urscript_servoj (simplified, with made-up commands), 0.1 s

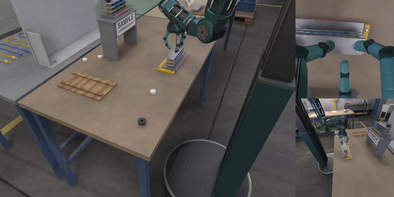R joints 28 5 98 -41 -99 -100, 340 -217 923, 0 -1 -100, 44 90 0, 41, tips 0 -30 152, 25 14 152, -25 14 152. Torso joints 828. Base. Camera -4 763 1442, 35 -67 -65, -89 -45 -2
servoj([0.4840, 0.0904, 1.7181, -0.7124, -1.7268, -1.7463])
rq_move(184)
set_thumb([0.000, -0.030, 0.152])
set_index([0.025, 0.014, 0.152])
set_middle([-0.025, 0.014, 0.152])
set_torso([0.828])
set_base([0.000, 0.000, 0.0000])

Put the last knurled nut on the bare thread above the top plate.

servoj([0.3299, -0.0136, 1.8403, -0.7117, -1.7646, -1.7357])
rq_move(182)
set_thumb([0.000, -0.030, 0.153])
set_index([0.026, 0.015, 0.152])
set_middle([-0.026, 0.015, 0.152])
